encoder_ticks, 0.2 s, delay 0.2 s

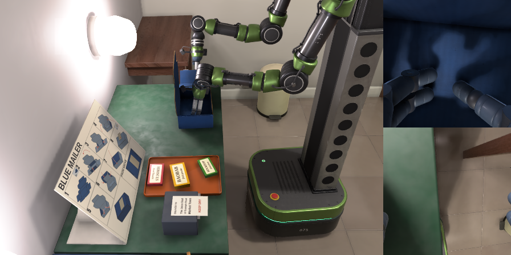R joints 9 7 95 33 -100 89, 521 -247 69, 6 -14 -99, -5 -99 14, 126, tips 0 -76 145, 12 74 146, -12 74 146. L joints -18 10 82 33 -73 96, 549 26 19, 21 6 -97, -4 -100 -7, 18, tips 0 15 143, 12 -19 146, -12 -22 144. Torso joints 651. Base. Camera 591 1269 953, -1 -77 -64, -100 6 -5
2146,2131,3123,2421,913,3060,126,0,-76,145,12,74,146,-12,74,146,1844,2161,2975,2427,1222,3142,18,0,15,143,12,-19,146,-12,-22,144,651,0,0,2048

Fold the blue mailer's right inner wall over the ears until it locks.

2155,2098,3157,2588,957,3026,102,0,-59,146,12,57,147,-12,57,147,1846,2157,2957,2438,1239,3130,21,0,19,145,12,-18,146,-12,-20,146,650,0,0,2048
